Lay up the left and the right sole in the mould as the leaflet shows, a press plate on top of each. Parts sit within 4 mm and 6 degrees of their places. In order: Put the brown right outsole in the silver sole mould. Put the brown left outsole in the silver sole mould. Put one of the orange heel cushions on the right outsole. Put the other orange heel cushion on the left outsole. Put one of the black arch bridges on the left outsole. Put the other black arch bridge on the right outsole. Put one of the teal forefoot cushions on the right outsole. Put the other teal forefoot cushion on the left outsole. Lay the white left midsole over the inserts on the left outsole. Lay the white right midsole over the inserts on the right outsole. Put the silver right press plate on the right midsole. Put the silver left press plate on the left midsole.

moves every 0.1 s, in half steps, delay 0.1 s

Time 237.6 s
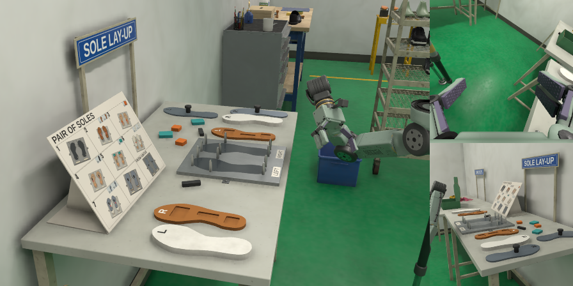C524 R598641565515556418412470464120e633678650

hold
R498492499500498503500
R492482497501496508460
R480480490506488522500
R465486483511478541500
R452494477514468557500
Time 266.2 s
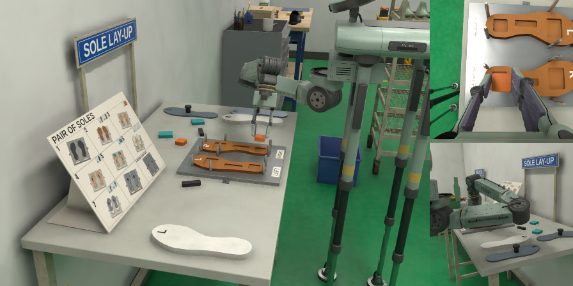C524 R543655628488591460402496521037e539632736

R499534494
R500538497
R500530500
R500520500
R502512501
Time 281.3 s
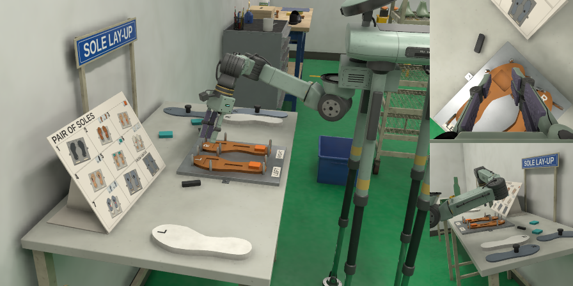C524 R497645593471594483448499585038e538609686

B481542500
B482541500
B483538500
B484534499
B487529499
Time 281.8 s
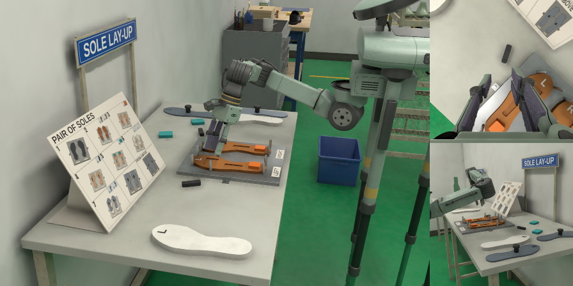C524 R501645570471594483448499585038e543609663

B489525500
B492519500
B494513500
B497506500
hold
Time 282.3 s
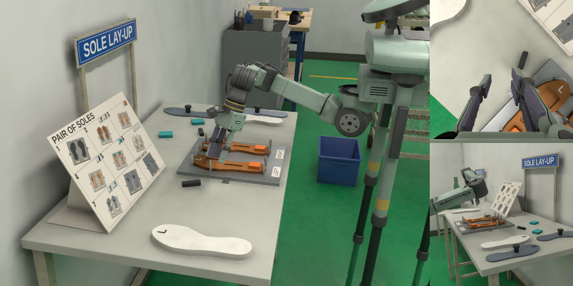C524 R503645559471594483448499585038e544609654

hold
R491508505500504500500
R479518511499510502500
R461534520498520503500
R448544531498528503500
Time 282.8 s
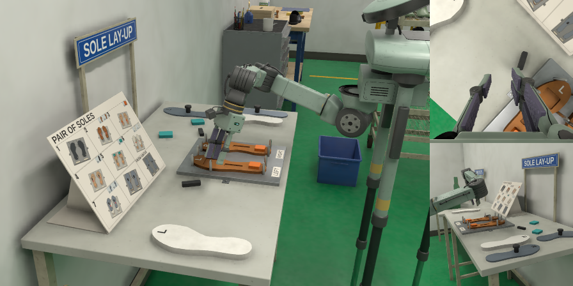C524 R500648561469594484452499588038e544611655

R440550534498532506500e500516510
R441550533497532508500e499514507
R455538525496524505500e499514507
R471524518498516503500
R487510507
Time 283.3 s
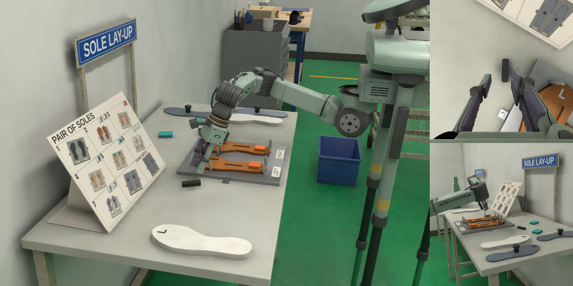C524 R487659568463592491476500597038e544615657

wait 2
R500500500
hold
R497504500
R494510501
R491522498
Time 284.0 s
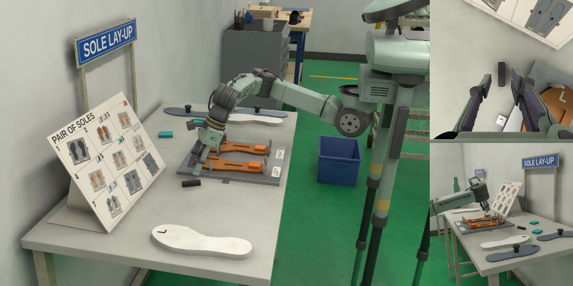C524 R485661569462592491477500597038e544616657

R485534496
R484538498
R487532497
R491522498500500500470
R496512499
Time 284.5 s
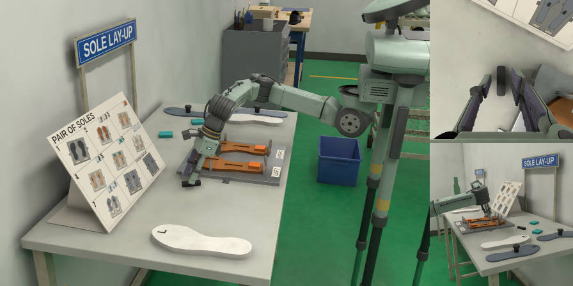C524 R482669568462592491477500597038e542621656

R498504499
hold
R500500500
hold
hold
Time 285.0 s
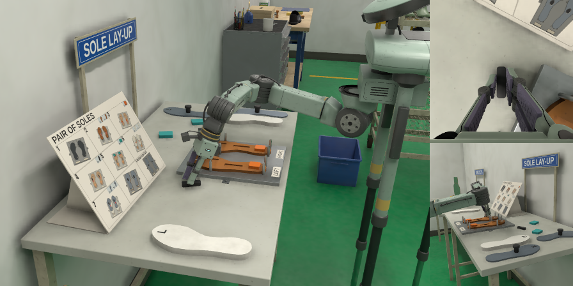C524 R482670568462592491477500597017e542621655

hold
hold
R500488500
R500472500e504480501
R505446504e507468501
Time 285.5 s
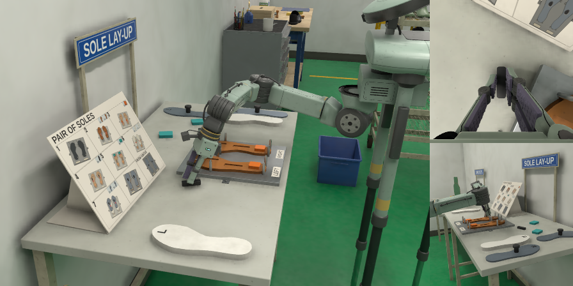C524 R482667568462592491477500597017e542620655

R513426510499504502500e512460504
R531420522497512500500e519458518
R551426535497520500500e526458528
R569452549497526500500e535466546
R580480557496530499500e541476555
